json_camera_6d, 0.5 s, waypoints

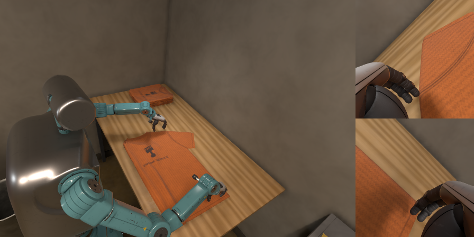R 192 406 1057, -11 80 59, 84 -25 49, 59, tips 15 10 124, 21 84 125, 4 84 125. L -133 72 1453, -10 80 59, -84 24 -48, 59, tips 15 -10 124, 21 -84 126, 4 -84 125. Base. Camera 1788, 10 -80 -59
{"right": {"position": [0.192, 0.406, 1.057], "rotation": [-0.536, -0.547, 0.644, 0.837, -0.246, 0.488], "gripper": 0.059, "thumb": [0.015, 0.010, 0.124], "index": [0.021, 0.084, 0.125], "middle": [0.004, 0.084, 0.125]}, "left": {"position": [-0.133, 0.072, 1.453], "rotation": [0.532, 0.544, -0.649, -0.840, 0.245, -0.484], "gripper": 0.059, "thumb": [0.015, -0.010, 0.124], "index": [0.021, -0.084, 0.126], "middle": [0.004, -0.084, 0.125]}, "base": [0.000, 0.000, 0.000]}

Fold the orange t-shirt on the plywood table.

{"right": {"position": [0.194, 0.436, 1.083], "rotation": [-0.527, -0.545, 0.652, 0.845, -0.252, 0.473], "gripper": 0.060, "thumb": [0.015, 0.009, 0.124], "index": [0.021, 0.084, 0.125], "middle": [0.004, 0.085, 0.125]}, "left": {"position": [-0.132, 0.103, 1.480], "rotation": [0.532, 0.546, -0.647, -0.842, 0.260, -0.474], "gripper": 0.059, "thumb": [0.015, -0.010, 0.124], "index": [0.021, -0.084, 0.126], "middle": [0.004, -0.084, 0.125]}, "base": [0.000, 0.000, 0.000]}
